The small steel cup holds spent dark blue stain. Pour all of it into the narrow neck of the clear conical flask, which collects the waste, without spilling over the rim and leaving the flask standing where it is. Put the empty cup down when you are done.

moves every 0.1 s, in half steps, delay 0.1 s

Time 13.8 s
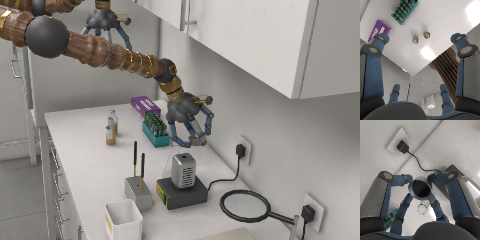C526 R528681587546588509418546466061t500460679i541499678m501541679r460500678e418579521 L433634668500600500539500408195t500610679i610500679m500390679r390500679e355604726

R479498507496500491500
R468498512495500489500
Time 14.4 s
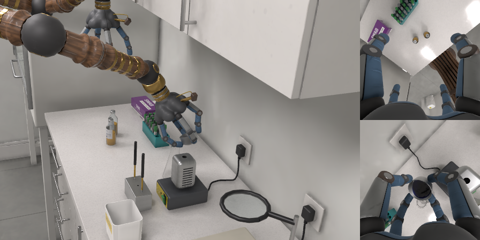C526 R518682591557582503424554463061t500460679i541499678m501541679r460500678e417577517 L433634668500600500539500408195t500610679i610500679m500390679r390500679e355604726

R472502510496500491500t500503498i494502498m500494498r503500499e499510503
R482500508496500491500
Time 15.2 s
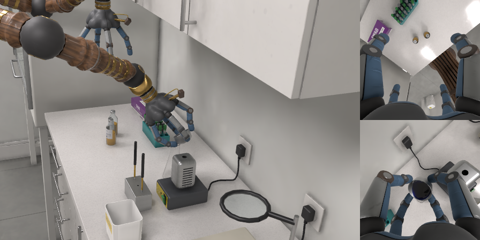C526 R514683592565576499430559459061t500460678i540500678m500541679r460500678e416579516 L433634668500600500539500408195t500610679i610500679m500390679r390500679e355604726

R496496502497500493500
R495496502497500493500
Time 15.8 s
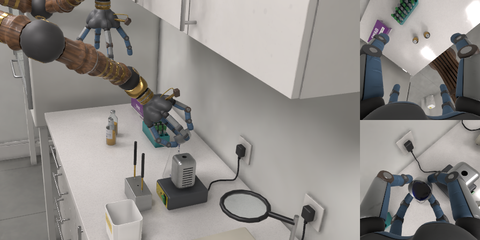C526 R514682592571570496435563457061t500460678i540500678m500541679r460500678e416581517 L433634668500600500539500408195t500610679i610500679m500390679r390500679e355604726

R496498502497500493500
R494498501496500491500
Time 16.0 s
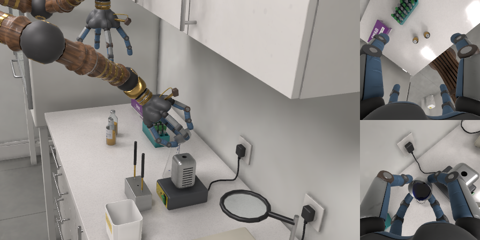C526 R514682592573569495437564456061t500460678i540500678m500541679r460500678e416582517 L433634668500600500539500408195t500610679i610500679m500390679r390500679e355604726

R494496501494500492500
R495496502496500491500
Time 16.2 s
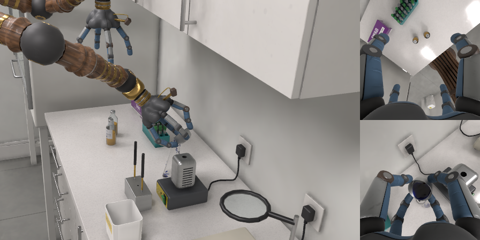C526 R514682592575566494439565455061t500460678i540500678m500541679r460500678e416583517 L433634668500600500539500408195t500610679i610500679m500390679r390500679e355604726

R495498502496500491500
R495498502496500491500
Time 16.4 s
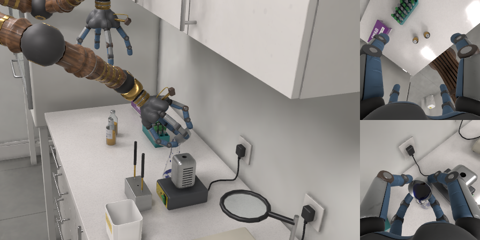C526 R514682592576564493441566454061t500460678i540500678m500541679r460500678e416583517 L433634668500600500539500408195t500610679i610500679m500390679r390500679e355604726

R495498502495500489500
R495498502493500490500
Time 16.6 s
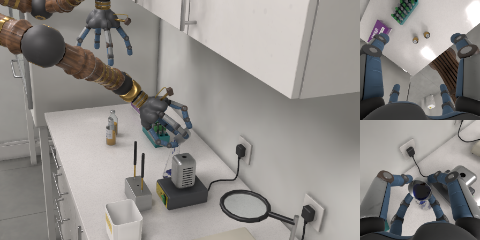C526 R513682592579560492444568453061t500460678i540500678m500541679r460500678e416585518 L433634668500600500539500408195t500610679i610500679m500390679r390500679e355604726

R495498502493500490500t500503500i495500499m502493498
R495498502494500487500
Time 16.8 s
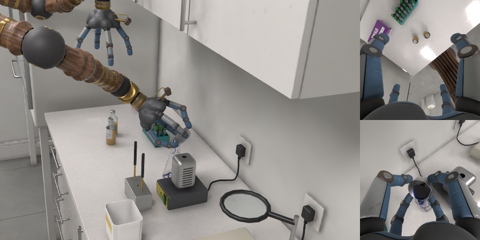C526 R513682593581557491446569451061t500460678i540500678m500541679r460500678e416586519 L433634668500600500539500408195t500610679i610500679m500390679r390500679e355604726

R493498503494500487500
R493500503494500487500
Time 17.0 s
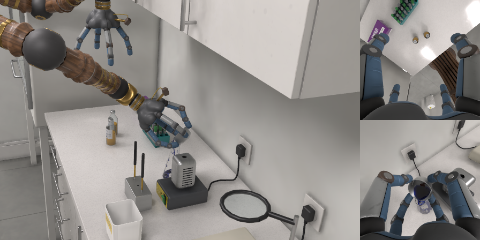C526 R513682593584553490450570450061t500460679i541500679m500541679r460500678e416588520 L433634669500600500539500408195t500610679i610500679m500390679r390500679e355604726

R492500501493500485500
R492502501492500486500
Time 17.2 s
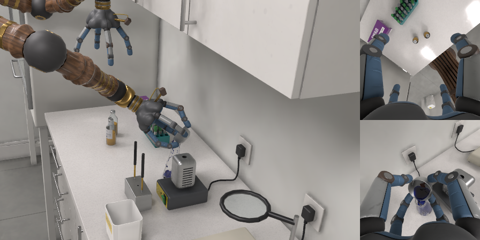C526 R513682593586550489452571448061t500460679i541500679m500541679r460500678e416589521 L433634668500600500539500408195t500610679i610500679m500390679r390500679e355604726

R495500502491500484500
R494500505492500482500
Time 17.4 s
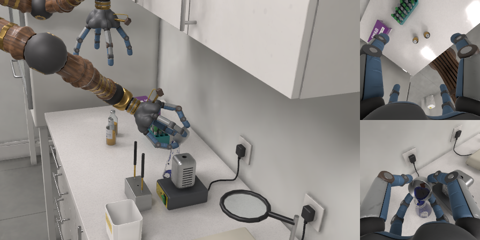C526 R512682593588545487456572446061t500460679i541500679m500541679r460500678e416591522 L433634668500600500539500408195t500610679i610500679m500390679r390500679e355604726

R491502504491500480500
R491502504490500478500
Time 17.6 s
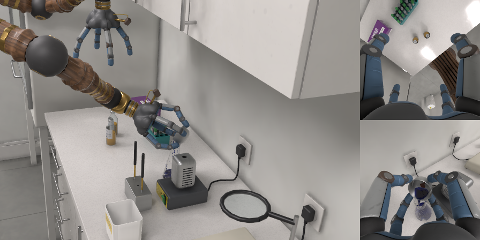C526 R512683593592536486463573443061t500460679i541500679m500541679r460500678e416594525 L433634669500600500539500408195t500610679i610500679m500390679r390500679e355604726

R491502504490500478500
R491504504487502475500
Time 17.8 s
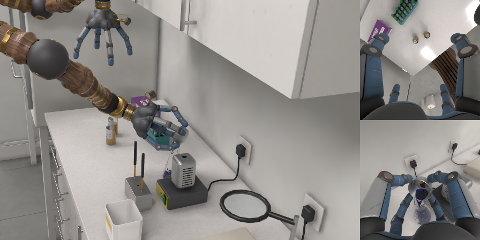C526 R511683594595528485468574440061t500460679i541500679m500541679r460500678e416597528 L433634668500600500539500408195t500610679i610500679m500390679r390500679e355604726

R491504504485502472500i494502498e491556539
R488506508486500469500e481570531
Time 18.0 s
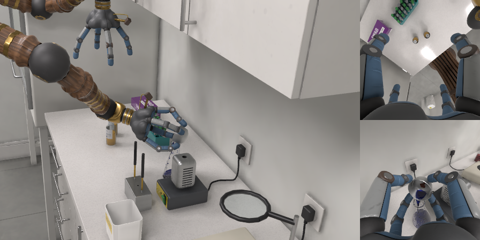C526 R511683594597517483476573436061t500460679i541500679m500541679r460500678e415603531 L433634669500600500539500408195t500610679i610500679m500390679r390500679e355604726

R488504503486500469500e476574529
R488502503484500470500e474572529
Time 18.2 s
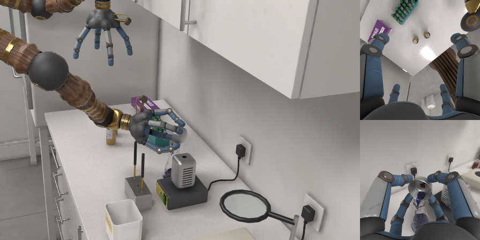C526 R510683594598505482484572432061t500460679i541500679m500541679r460500678e413610533 L433634669500600500539500408195t500610679i610500679m500390679r390500679e355604726

R489502505485500472500e475566531
R491500504491500480500e483542525
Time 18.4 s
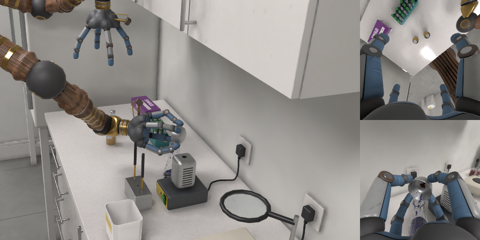C526 R509683595598494482491569428061t500460679i541500679m500541679r460500678e410617536 L433634668500600500539500408195t500610679i610500679m500390679r390500679e355604726

Re491518515
hold
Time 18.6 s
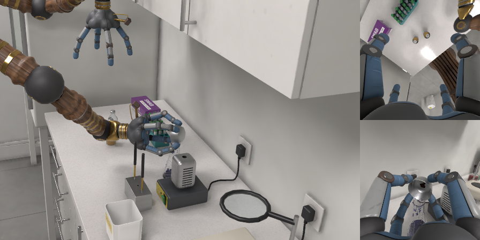C526 R509683595598490482494568427061t500460679i541500679m500541679r460500678e409619537 L433634668500600500539500408195t500610679i610500679m500390679r390500679e355604726

hold
hold
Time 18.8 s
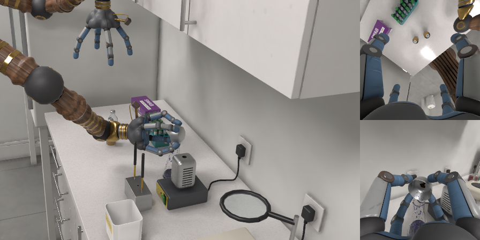C526 R509683595598490482494568427061t500460679i541500679m500541679r460500678e409619537 L433634669500600500539500408195t500610679i610500679m500390679r390500679e355604726

hold
hold
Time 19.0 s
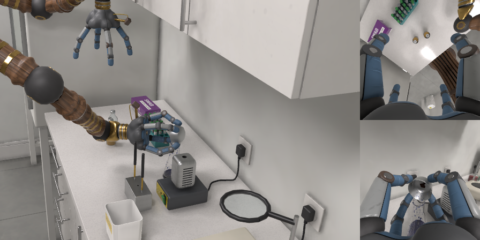C526 R509683595598490482494568427061t500460679i541500679m500541679r460500678e409619537 L433634668500600500539500408195t500610679i610500679m500390679r390500679e355604726

hold
hold
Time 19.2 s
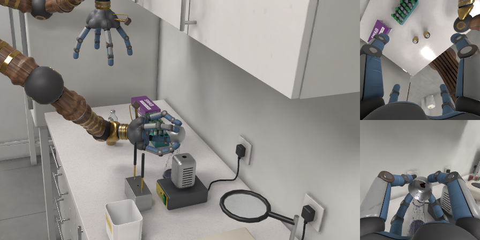C526 R509683595598490482494568427061t500460679i541500679m500541679r460500678e409619537 L433634668500600500539500408195t500610679i610500679m500390679r390500679e355604726

hold
hold
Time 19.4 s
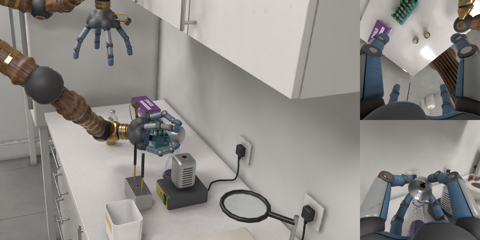C526 R509683595598490482494568427061t500460679i541500679m500541679r460500678e409619537 L433634669500600500539500408195t500610679i610500679m500390679r390500679e355604726

hold
hold
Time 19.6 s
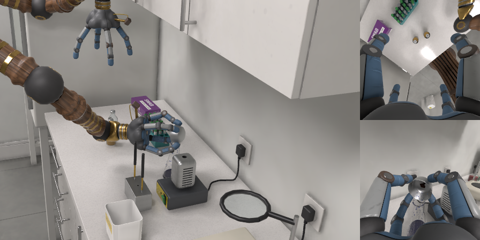C526 R509683595598490482494568427061t500460679i541500679m500541679r460500678e409619537 L433634668500600500539500408195t500610679i610500679m500390679r390500679e355604726

R498492501503500507500
R500486500507500516500
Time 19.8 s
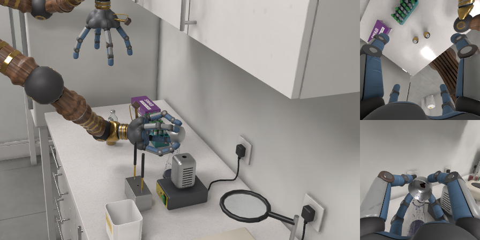C526 R509683595598491482493568427061t500460679i541500679m500541679r460500678e409619537 L433634668500600500539500408195t500610679i610500679m500390679r390500679e355604726

R503480497512500523500
R503478497514500527500
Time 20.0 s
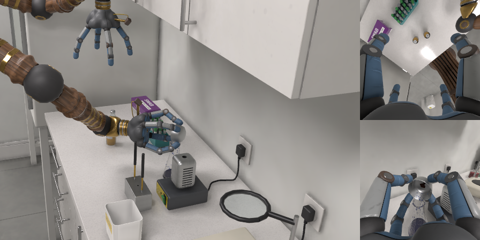C526 R509682595598499482488570430061t500460679i541500679m500541679r460500678e410617534 L433634669500600500539500408195t500610679i610500679m500390679r390500679e355604726

R499476498514500531500
R496476500514500531500
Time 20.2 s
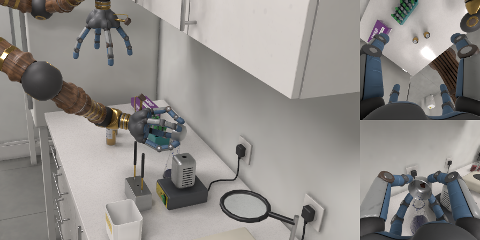C526 R510681594598511482480572434061t500460679i541500679m500541679r460500678e410613529 L433634668500600500539500408195t500610679i610500679m500390679r390500679e355604726

R490478502516500530500
R485482505517498532500
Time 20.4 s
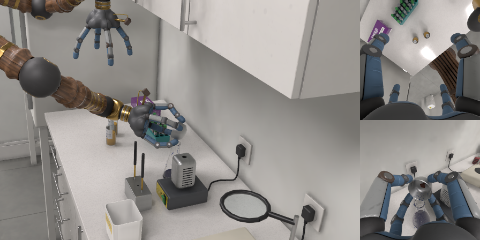C526 R509678594595527483469573440061t500460679i541500679m500541679r460500678e411606521 L433634668500600500539500408195t500610679i610500679m500390679r390500679e355604726

R479484507517498532500
R471484509517500532500
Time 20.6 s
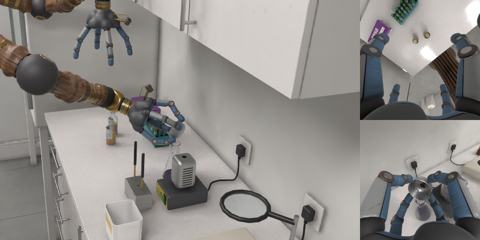C526 R507677595591539486460573444061t500460679i541500679m500541679r460500678e410603517 L433634669500600500539500408195t500610679i610500679m500390679r390500679e355604726

R461488511517500532500
R454488514514500531500
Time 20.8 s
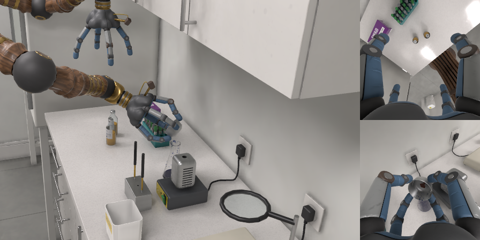C526 R503677596586551489452571449061t500460679i541500679m500541679r460500678e410600513 L433634668500600500539500408195t500610679i610500679m500390679r390500679e355604726

R445492518514502531500
R437496520517506532500
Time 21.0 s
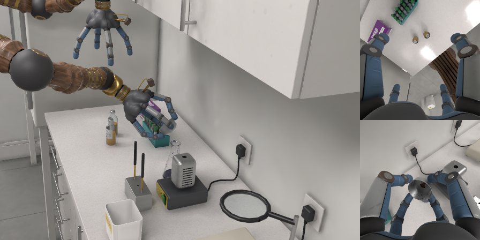C526 R497676598579561492443568453061t500460679i541500679m500541679r460500678e409598511 L433634668500600500539500408195t500610679i610500679m500390679r390500679e355604726

R427500522517508532500
R418504524516508530500
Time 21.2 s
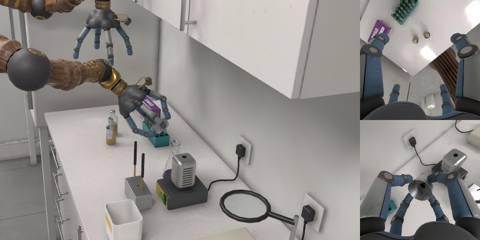C526 R489677601571570494434563459061t500460679i541500679m500541679r460500678e408598509 L433634669500600500539500408195t500610679i610500679m500390679r390500679e355604726

R413508526516510530500
R408510528515512528500
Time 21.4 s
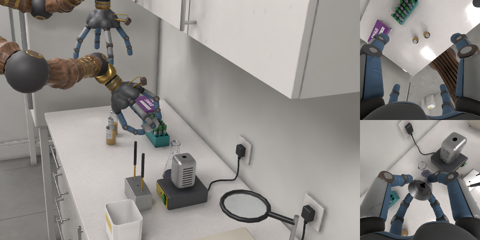C526 R479678604562578497426558466061t500460679i541500679m500541679r460500678e407600508 L433634668500600500539500408195t500610679i610500679m500390679r390500679e355604726

R405514527515514528500
R405516527516514526500
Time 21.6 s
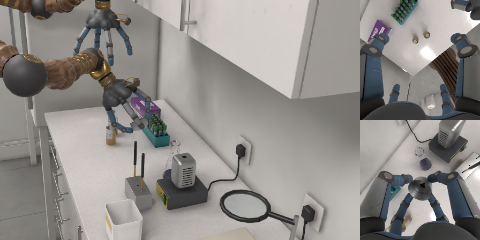C526 R471679606556583498421553471061t500460679i541500679m500541679r460500678e406601508 L433634668500600500539500408195t500610679i610500679m500390679r390500679e355604726

R403520528515514524500
R403524528514514522500
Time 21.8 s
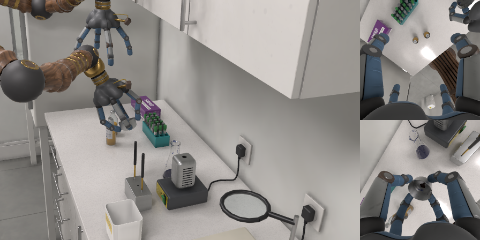C526 R461681609548588501415548478061t500460679i541500679m500541679r460500678e405605507 L433634669500600500539500408195t500610679i610500679m500390679r390500679e355604726

R405528527516516521500
R406530525517516519500
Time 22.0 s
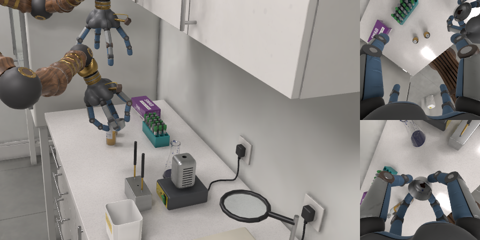C526 R448685613540592505409540488061t500460679i541500679m500541679r460500678e401613507 L433634668500600500539500408195t500610679i610500679m500390679r390500679e355604726

R406534525517514519500
R407538527516514517500
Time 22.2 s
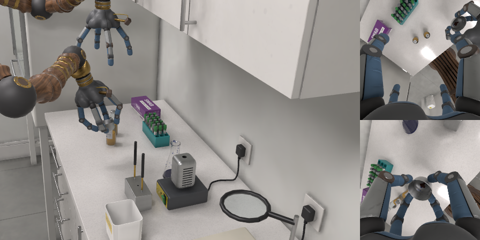C526 R440688615535593508407536494061t500460679i541500679m500541679r460500678e398616507 L433634669500600500539500408195t500610679i610500679m500390679r390500679e355604726

R410542525518516516500m500493497
R413546526517516514500
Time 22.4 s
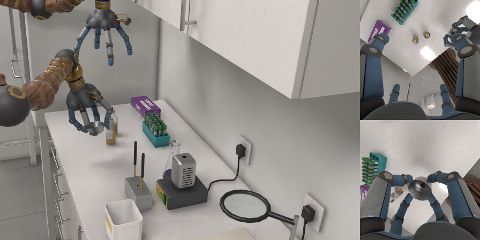C526 R430692618530594513405530502061t500460679i541500679m500541679r460500678e394623506 L433634668500600500539500408195t500610679i610500679m500390679r390500679e355604726

R418554524515514509500
R424562521511512506500
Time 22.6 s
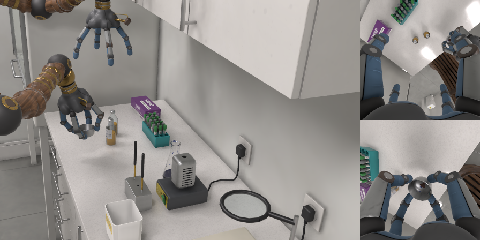C526 R418700622527595518404525511061t500460679i540500679m500541678r460500678e385633506 L433634668500600500539500408195t500610679i610500679m500390679r390500679e355604726

R436570518506512504500
R451574513503510501500e461546515
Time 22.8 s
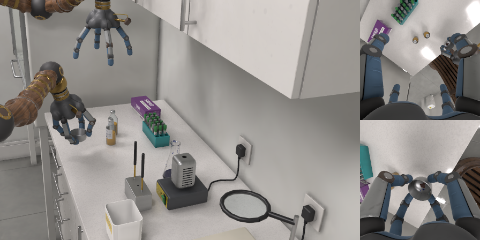C526 R411707624526595520404523516061t500460679i540500679m499541678r460500678e380639507 L433634668500600500539500408195t500610679i610500679m500390679r390500679e355604726

R471568509e471534513
R485556505
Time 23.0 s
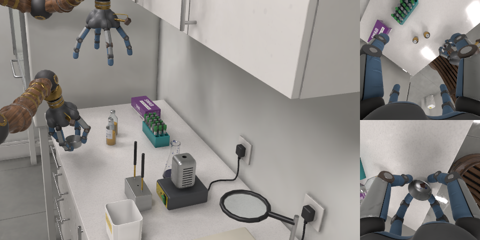C526 R408715625527594520404523518061t500460679i540500679m499541678r460500678e376643508 L433634669500600500539500408195t500610679i610500679m500390679r390500679e355604726

R494538501
R497524499
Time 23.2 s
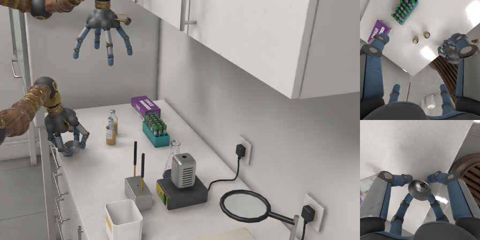C526 R407720625526594520404523518061t500460679i540500679m499541678r460500678e375644509 L433634669500600500539500408195t500610679i610500679m500390679r390500679e355604726

R497510499
Ri494501498m502494498r503501500
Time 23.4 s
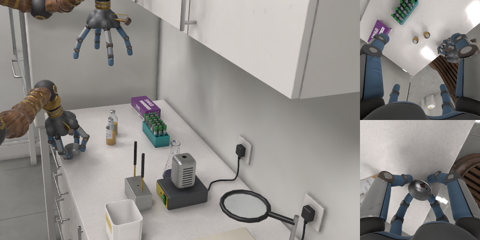C526 R407722625526594520404523518061t500460679i540500679m499541678r460500678e375644509 L433634668500600500539500408195t500610679i610500679m500390679r390500679e355604726

hold
hold
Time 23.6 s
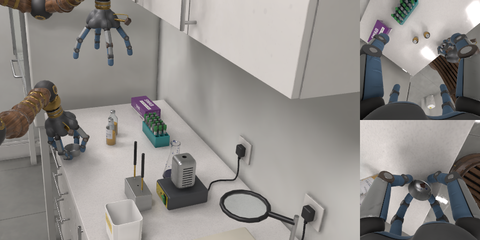C526 R407722625526594520404523518061t500460679i540500679m500541678r460500679e375644509 L433634668500600500539500408195t500610679i610500679m500390679r390500679e355604726

Rt500502499i496500499m501495499r502500500
Rt500501500i499500500m500498500r501500500
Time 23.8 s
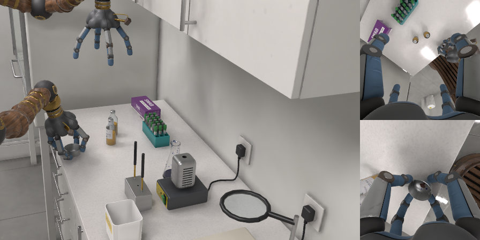C526 R407722625526594520404523518061t500460679i540500679m500541679r460500679e375644509 L433634668500600500539500408195t500610679i610500679m500390679r390500679e355604726

Rt500499500i501500500m500501500r499500500
Rt500499500i501500500r498500500
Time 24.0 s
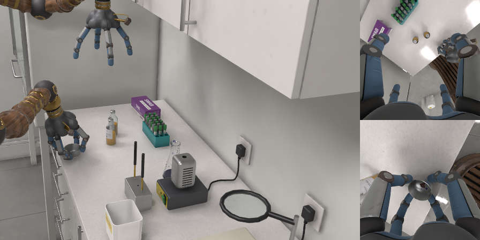C526 R407722625526594520404523518062t500460679i541500679m500542679r459500679e375644509 L433634668500600500539500408195t500610679i610500679m500390679r390500679e355604726

Rt500498500i502500500m500502500
Rt500497500i502500500m500502500r497500500
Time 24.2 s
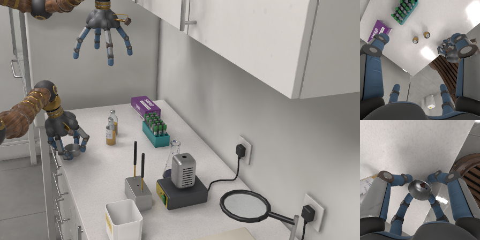C526 R407722625526594520404523518064t500459679i542500679m500542679r458500679e375644509 L433634668500600500539500408195t500610679i610500679m500390679r390500679e355604726

Rt500494500i506500500m500506500r494500500
Rt500491500i509500500m500508500r491500500
